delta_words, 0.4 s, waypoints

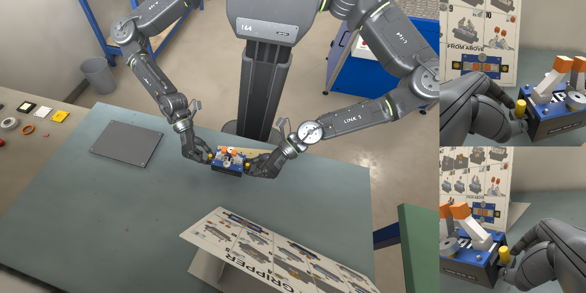R -40 617 357, 73 65 -21, -28 0 -96, 7, tips 13 26 104, 13 53 105, 5 38 53, -8 35 47, -18 35 43. L 80 617 322, -74 64 21, 28 0 96, 6, tips 15 -27 104, 13 -54 105, 6 -38 52, -9 -36 47, -18 -35 43. Base. Camera 677, -1 84 54, 100 1 0

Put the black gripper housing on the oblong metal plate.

R left 1 up 1 away 1 tipaway 0 close 7t502521491i504479491m500500500r500500500l500500500 L up 1 away 1 tipaway 0 close 6t505478491i503521491m500500500r500501499l500501501 B509378502
